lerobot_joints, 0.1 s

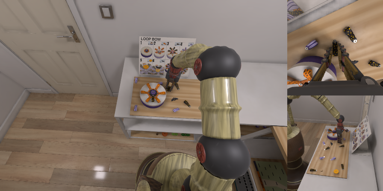R joints -20 30 25 83 0 41 -158, 627 214 30, 1 0 -100, -5 -100 0, 17. Torso joints 174. Base. Camera 42 217 849, 47 17 -86, 34 -94 0
{"j1.pos": -19.6, "j2.pos": 30.3, "j3.pos": 25.0, "j4.pos": 83.0, "j5.pos": 0.1, "j6.pos": 41.1, "j7.pos": -157.7, "grip.pos": 13, "t1.pos": 174.3, "forward.pos": 0.0, "left.pos": 0.0, "turn_left.pos": 0.0}

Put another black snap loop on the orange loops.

{"j1.pos": -19.7, "j2.pos": 29.8, "j3.pos": 24.8, "j4.pos": 83.2, "j5.pos": 0.1, "j6.pos": 41.5, "j7.pos": -157.7, "grip.pos": 9, "t1.pos": 174.3, "forward.pos": 0.0, "left.pos": 0.0, "turn_left.pos": 0.0}
